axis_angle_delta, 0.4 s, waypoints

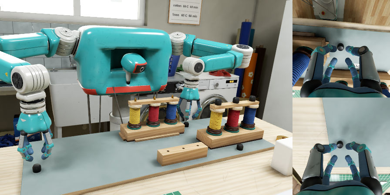R 467 -393 71, -1 0 -100, 71 71 -1, 34, tips 0 -24 123, 24 0 123, 0 24 123, -24 0 123. L 316 201 68, 0 0 -100, -77 64 0, 35, tips 0 24 123, 24 0 123, 0 -24 123, -24 0 123. Base. Camera 1123 -358 422, -88 39 -28, 39 92 5

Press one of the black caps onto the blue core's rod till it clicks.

right position: 0.0 0.0 0.0; thumb: 0.0 0.0 -0.1; index: 0.0 0.0 0.0; middle: 0.0 0.1 0.0; ring: 0.0 0.0 0.0
left position: -0.3 -0.2 -3.9; rotation: -0.18 0.97 0.15 0.1; gripper: 3.5; thumb: 0.0 0.0 0.0; index: 0.0 0.0 0.0; middle: 0.0 0.0 0.0; ring: 0.0 0.0 0.0
base: 0.0 0.0 0.0
